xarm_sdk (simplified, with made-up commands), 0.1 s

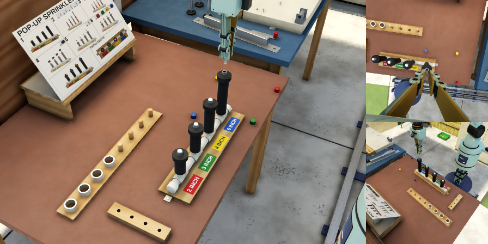R 668 -256 327, 0 0 -100, 0 -100 0, 13. Camera 251 834 1109, 34 -64 -69, -88 -47 0
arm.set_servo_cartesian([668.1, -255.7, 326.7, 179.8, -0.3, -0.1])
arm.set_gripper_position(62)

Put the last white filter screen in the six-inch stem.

arm.set_servo_cartesian([668.2, -255.7, 318.7, 179.8, -0.2, -0.1])
arm.set_gripper_position(52)
